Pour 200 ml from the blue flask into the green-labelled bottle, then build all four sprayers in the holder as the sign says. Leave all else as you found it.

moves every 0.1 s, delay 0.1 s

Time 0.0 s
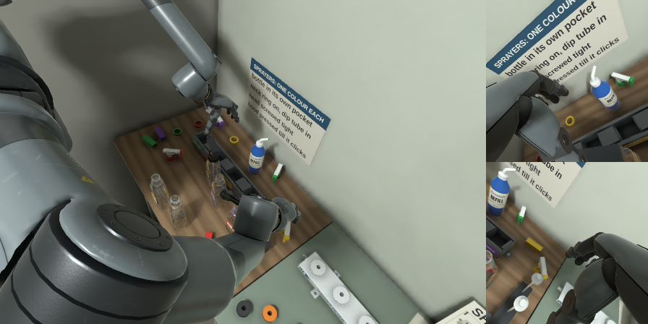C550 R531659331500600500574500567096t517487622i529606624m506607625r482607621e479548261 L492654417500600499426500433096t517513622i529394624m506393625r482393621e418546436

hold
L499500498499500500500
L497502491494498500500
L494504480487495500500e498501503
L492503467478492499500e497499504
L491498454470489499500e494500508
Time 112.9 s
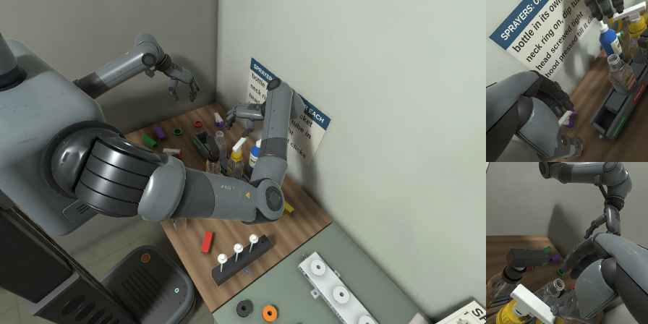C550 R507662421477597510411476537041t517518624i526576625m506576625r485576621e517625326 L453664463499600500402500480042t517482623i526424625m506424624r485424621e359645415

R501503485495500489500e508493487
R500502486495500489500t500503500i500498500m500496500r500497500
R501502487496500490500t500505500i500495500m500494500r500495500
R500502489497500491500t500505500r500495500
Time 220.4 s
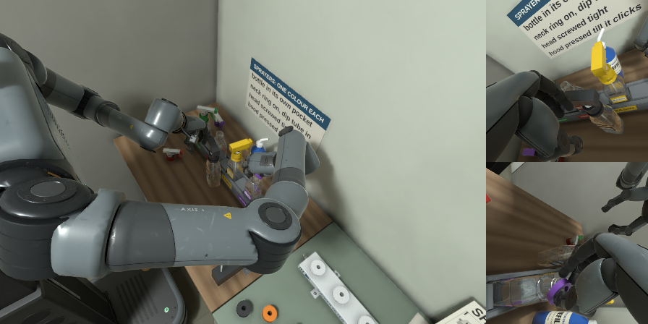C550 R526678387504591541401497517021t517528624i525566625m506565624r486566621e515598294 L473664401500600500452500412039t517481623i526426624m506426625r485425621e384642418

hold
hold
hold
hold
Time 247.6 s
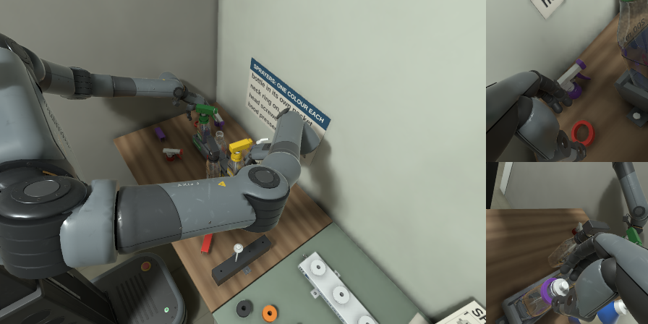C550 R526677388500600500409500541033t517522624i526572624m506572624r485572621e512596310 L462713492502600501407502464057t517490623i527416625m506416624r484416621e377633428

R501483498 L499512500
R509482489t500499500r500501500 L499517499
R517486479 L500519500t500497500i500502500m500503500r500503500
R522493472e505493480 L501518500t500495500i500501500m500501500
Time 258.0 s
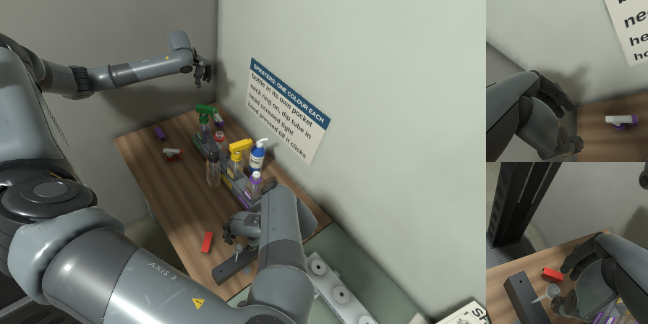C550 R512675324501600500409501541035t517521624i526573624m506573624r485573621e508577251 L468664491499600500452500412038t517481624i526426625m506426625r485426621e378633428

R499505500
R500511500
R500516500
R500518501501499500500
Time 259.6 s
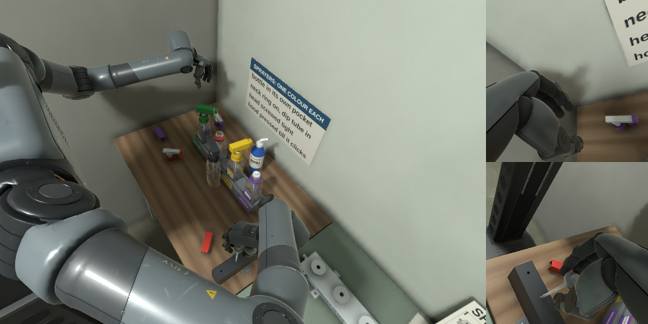C550 R512689324500600501408500540026t517526623i525569624m506569624r486567621e510585255 L468664491499600500452500412038t517481624i526426625m506426625r485426621e378633428

Rt500502500i500496500m500496500
Rt500502500i500496500m500496500
Rt500503500i500496500m500496500
hold
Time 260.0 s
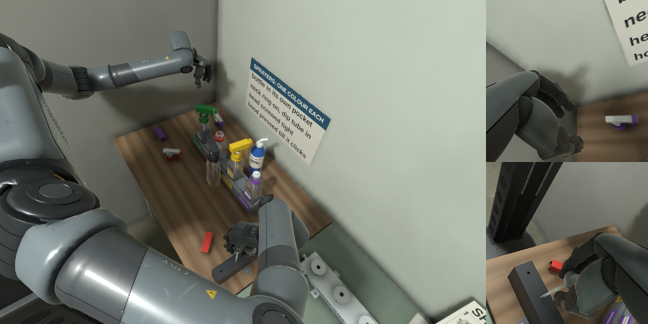C550 R512689324500600501408500540018t517529623i525563624m506564624r486562621e510585255 L468664491499600500452500412038t517481624i526426625m506426625r485426621e378633428

Rt500501500i500499500m500499500
Rt500506499i500497499m500499500
Rt500499500i500501500m500501500
Rt500503500i500498500m500499500
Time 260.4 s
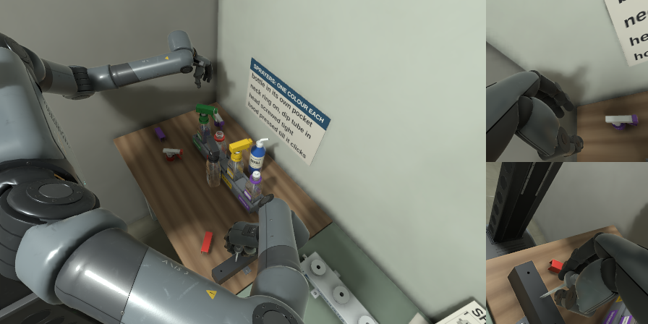C550 R512689324500600501408500540012t517532623i525560624m506561624r486562621e510585255 L468664491499600500452500412038t517481624i526426625m506426625r485426621e378633428

Rt500499501i500501501
Rt500502500i500499500m500499500
Rt500499500i500501500
Rt500499500
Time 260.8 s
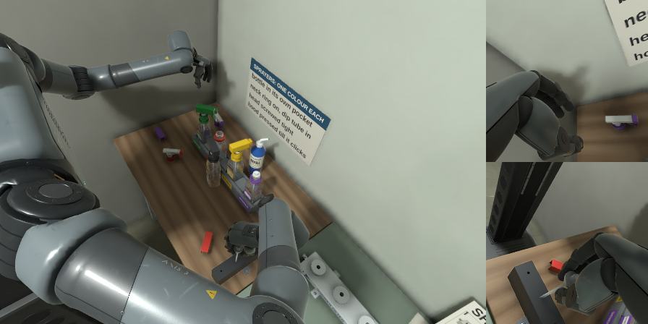C550 R512689324500600501408500540010t517533623i525560625m506561624r486562621e510585255 L468664491499600500452500412038t517481624i526426625m506426625r485426621e378633428

hold
hold
R500488500
R500475500
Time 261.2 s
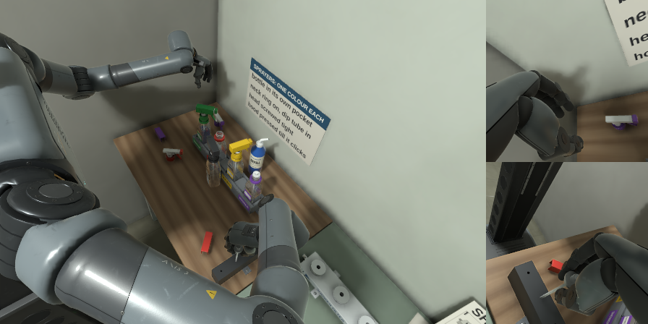C550 R512689324500600501408500540011t517533623i525561624m506561624r486562621e510585255 L468664491499600500452500412038t517481624i526426625m506426625r485426621e378633428

R500462502500501500500e495478491
R498455507500502500500
R495459523500504500500
R492468538499506500500
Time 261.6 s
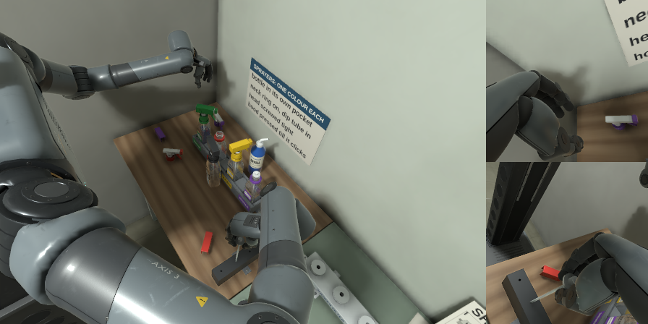C550 R512674325501600501409500542011t517533623i525561624m506561624r486562621e508577251 L468664491499600500452500412038t517481624i526426625m506426625r485426621e378633428

R491475547499506501500
R491479549500507501500e511500524
R491481550501507500500e511499527
R490481550501507500500e511499531
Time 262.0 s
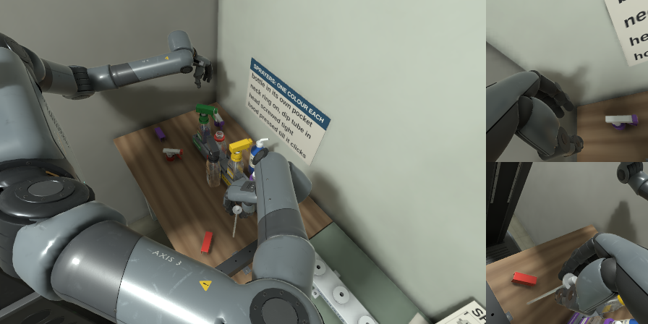C550 R508662343500600500413500550011t517533623i525561624m506561624r486562621e512576258 L468664491499600500452500412038t517481624i526426625m506426625r485426621e378633428

R490482550500507500500
R490482551500507500500
R490483551501507500500
R490484550501507500500
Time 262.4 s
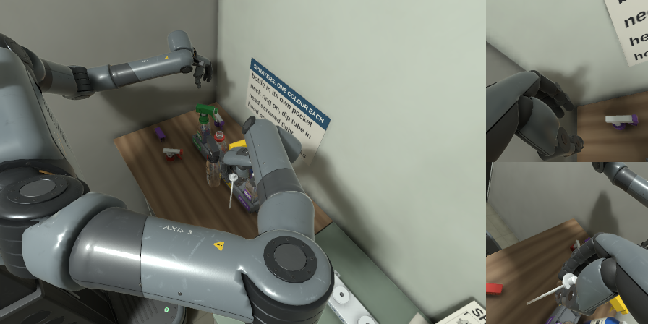C550 R504654365500600499419500558011t517533623i525561624m506561624r486562621e516576272 L468664491499600501452500412038t517481624i526426625m506426625r485426621e378633428

R490483550501507500500e503496539
R490483550501507499500e501495541 L500500499
R490484550500507499500e498494541
R489485550501507500500e496497542
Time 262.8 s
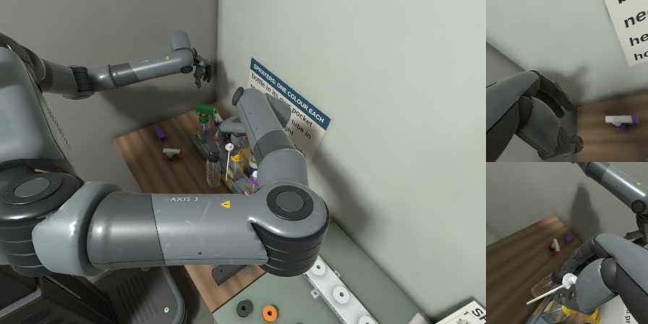C550 R500647387500600500425500567011t517533623i525561624m506561624r486562621e517575289 L468664491499600500452500412038t517481624i526426625m506426625r485426621e378633428

R490485551501507500500e493497541
R490485551501507500500e490497542
R490486550500507500500e487499542
R490487550500507499500e484500542
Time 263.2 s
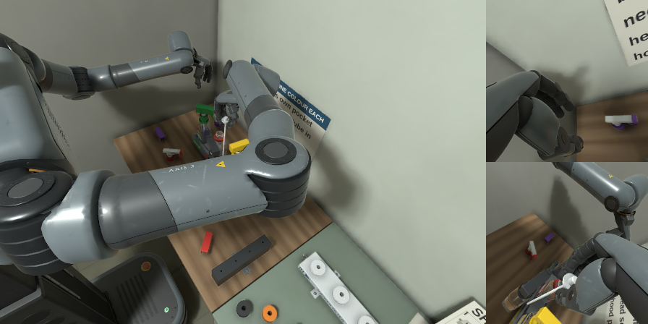C550 R496641409500600500433500574011t517533623i525561624m506561624r486562621e514574307 L468664491499600500452500412038t517481624i526426625m506426625r485426621e378633428

R490490551501507499500e480500544
R491495547501506500500e477501541
R494506531501504500500
R497515515
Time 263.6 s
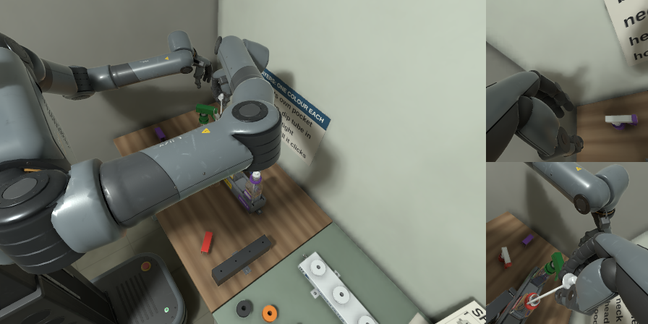C550 R492636431500600499440500580011t517533623i525561624m506561624r486562621e506574326 L468664491499600500452500412038t517481624i526426625m506426625r485426621e378633428

R501513503
hold
hold
hold
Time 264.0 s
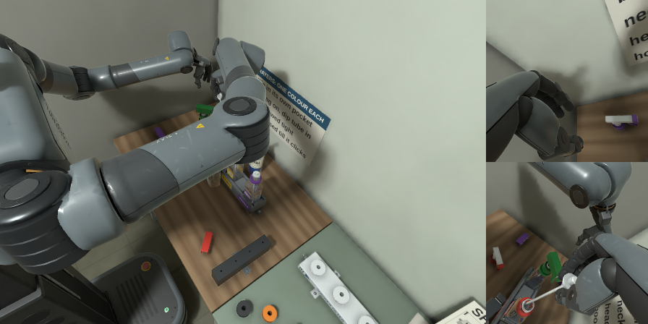C550 R491641435500600500442500581011t517533623i525561624m506561624r486562621e504577330 L468664491499600500452500412038t517481624i526426625m506426625r485426621e378633428

hold
hold
hold
hold
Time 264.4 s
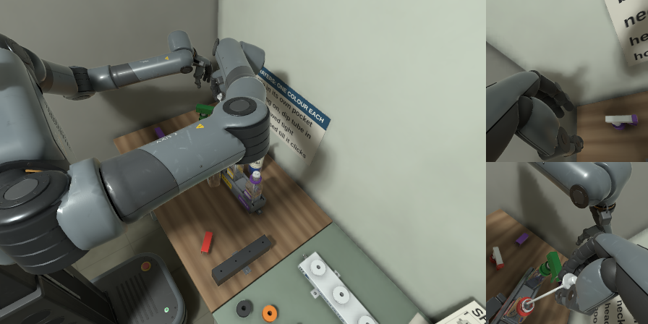C550 R491641435500600500442500581011t517533623i525561624m506561624r486562621e504577330 L468664491499600500452500412038t517481624i526426625m506426625r485426621e378633428

R502503503
R503508507
R502512505
R500514501
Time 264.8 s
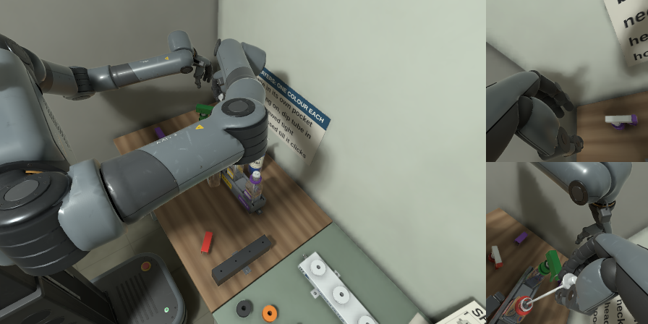C550 R492642436500600500442500581011t517533623i525561624m506561624r486562621e503578331 L468664491499600500452500412038t517481624i526426625m506426625r485426621e378633428

R500519499
R499526498
R499535498e496515504
R499544498
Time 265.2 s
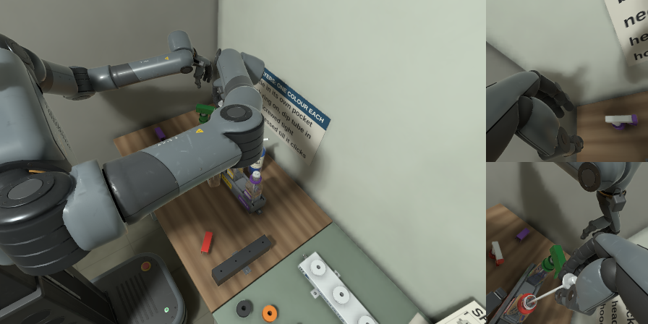C550 R492651436500600500441500581011t517533623i525561624m506561624r486562621e502583332 L468664491499600500452500412038t517481624i526426625m506426625r485426621e378633428

R499546499
R499546498
R500536498
R499525498t500496500i500504500m500504500r500503500
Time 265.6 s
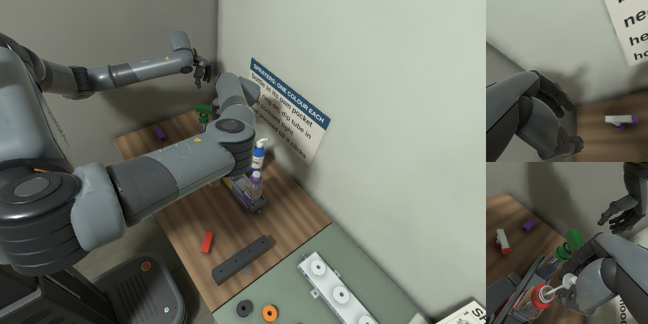C550 R492670436500600500441500581011t517533623i525561624m506561624r486562621e498594334 L468664491499600500452500412038t517481624i526426625m506426625r485426621e378633428

R499513499t500491500i501509500m500510500r499509500
Rt500490500i501510500m500510500r499509500
hold
hold
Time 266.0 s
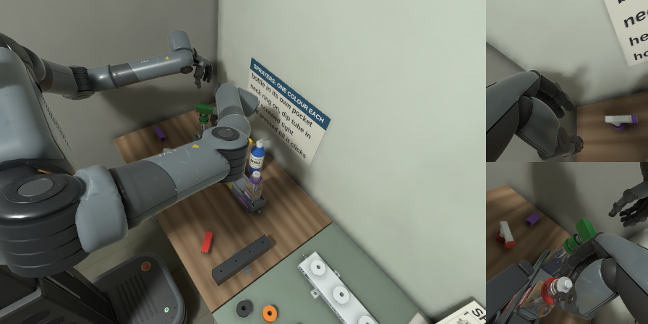C550 R491677435500600500442500581027t517525623i525569624m506569624r485569621e497598335 L468664491499600500452500412038t517481624i526426625m506426625r485426621e378633428

hold
hold
hold
hold
